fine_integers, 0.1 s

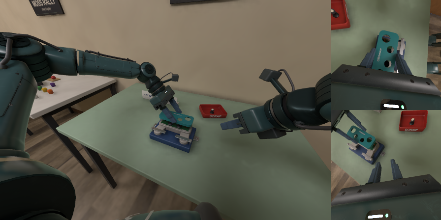R 408 -82 160, 48 40 -78, 61 -79 -3, 28. L 476 99 101, -7 -62 -78, -99 11 0, 56. Base. Head 18 35. Camera 113 27 390, 77 25 -58, 31 -95 0
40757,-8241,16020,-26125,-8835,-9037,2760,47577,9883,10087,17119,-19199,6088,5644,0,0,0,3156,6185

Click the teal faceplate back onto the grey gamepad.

40762,-8232,16022,-26099,-8851,-9044,2760,47592,9909,9884,17126,-19194,6090,4657,-18,-6,0,3156,6179
